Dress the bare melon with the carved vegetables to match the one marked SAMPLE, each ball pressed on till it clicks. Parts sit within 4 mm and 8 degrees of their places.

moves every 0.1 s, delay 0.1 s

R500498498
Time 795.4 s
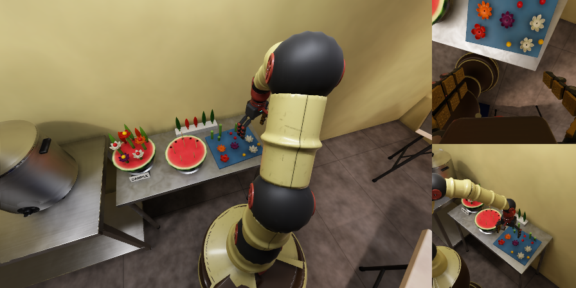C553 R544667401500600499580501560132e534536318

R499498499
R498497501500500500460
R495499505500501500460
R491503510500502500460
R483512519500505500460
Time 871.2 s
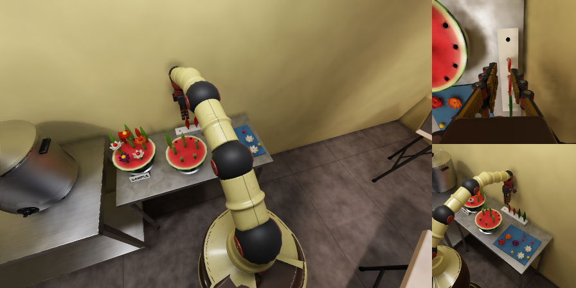C553 R452697458500600499470501595024e491592367

R501500501
R500499499
hold
hold
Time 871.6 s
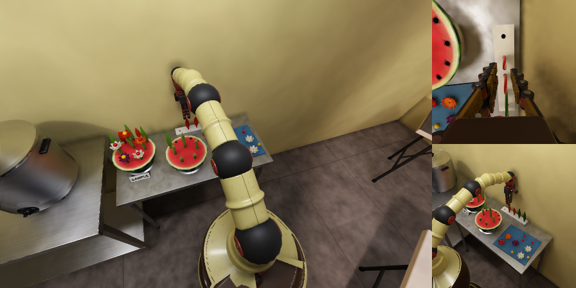C553 R452697460500600499470501595024e491593368

hold
hold
hold
R500498497
R499498497
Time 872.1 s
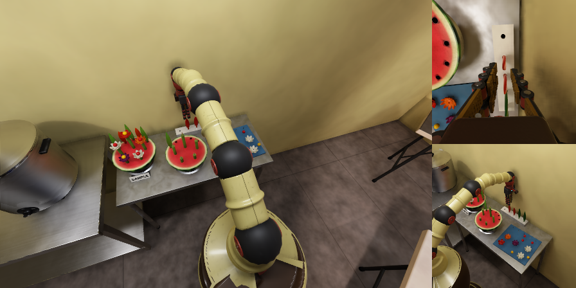C553 R452697460500600500470500595024e491593368

R499498497
hold
hold
R500505499
R500513499
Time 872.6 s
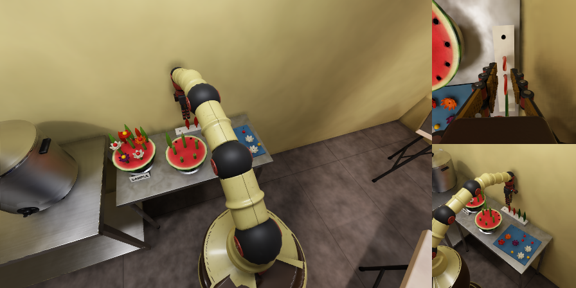C553 R452698460500600500470500595024e490593368

R500522498
R500525499
R500525498
R501520498
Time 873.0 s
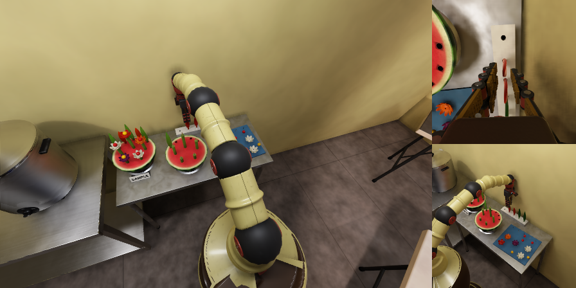C553 R452708459500600499470501595024e490600370

R500513499
R501509498
R500504498
hold
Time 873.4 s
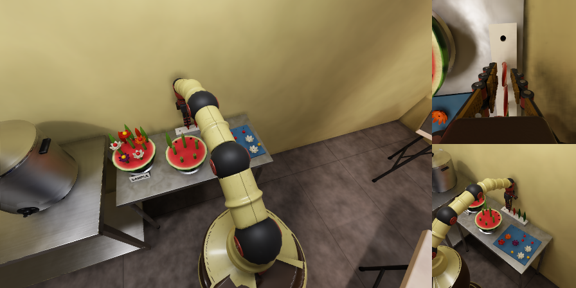C553 R452714459500600499470501595024e489602370

hold
R500498498501500500476
hold
hold
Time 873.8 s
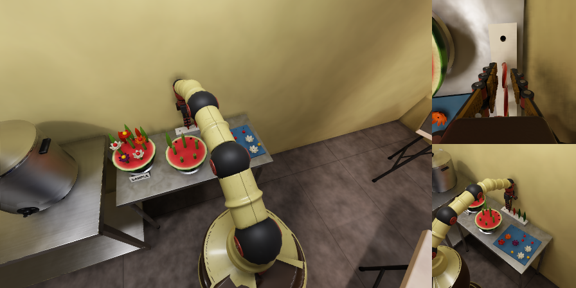C553 R451714459500600500470500595024e489602370

hold
hold
hold
hold
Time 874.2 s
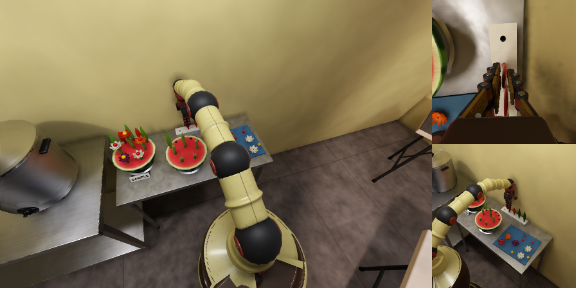C553 R451714459500600500470500595008e489602370

hold
hold
hold
hold
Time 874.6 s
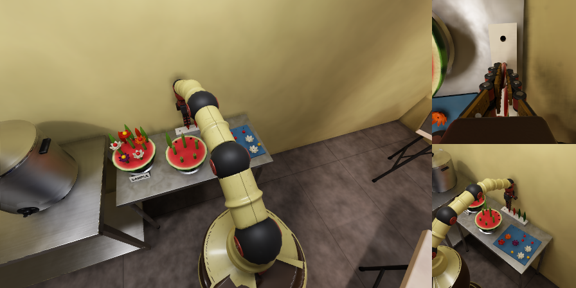C553 R451714459500600500470500595007e489602370

hold
R501496499
R501492499
R500484498
R500476497500501500500
R499472496500506500500
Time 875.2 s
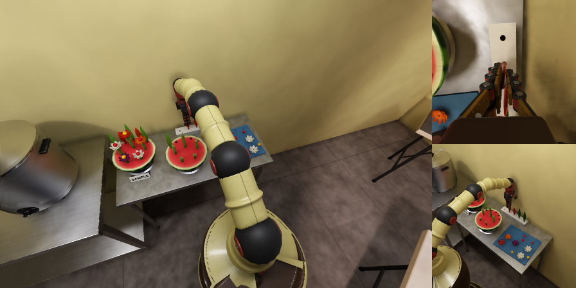C553 R452710459500600500470500595007e490598369

R499472493499513500500
R498477489499523500500
R497481488500532500500
R497484487500536500500
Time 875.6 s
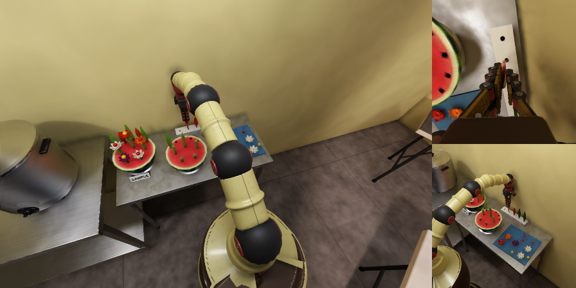C553 R451700457500600500495500600007e490590366

R497485486500536500500
R496485485500536501500
R496486484500537501500
R496487484499537500500
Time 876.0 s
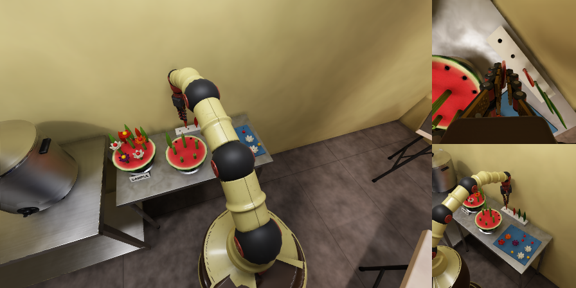C553 R449694451499600501554500584007e490583361

R496487484499536500500
R496487484500536500500
R497488483500537500500
R497488482499537500500
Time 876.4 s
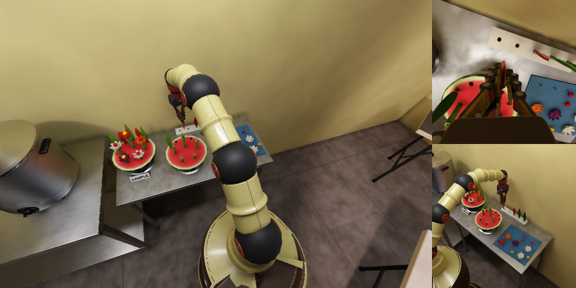C553 R448690445500600501586499551007e490576357

R496488483499536501500
R496489483500536501500
R496490483500537500500
R496491482499537500500
